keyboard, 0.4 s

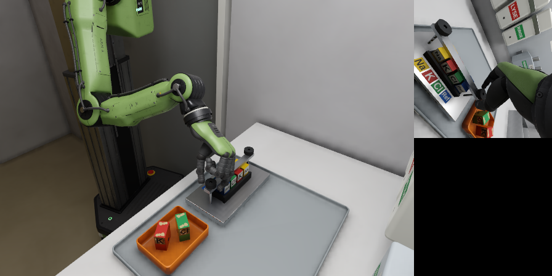R 11 445 477, -22 89 -40, 88 0 -47, 20, tips 15 23 124, 15 71 125, 7 43 74, -10 40 66. Camera 537, 0 56 83, 100 0 0

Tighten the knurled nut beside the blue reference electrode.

> x10 thumb 0 8 0 index 0 -8 0
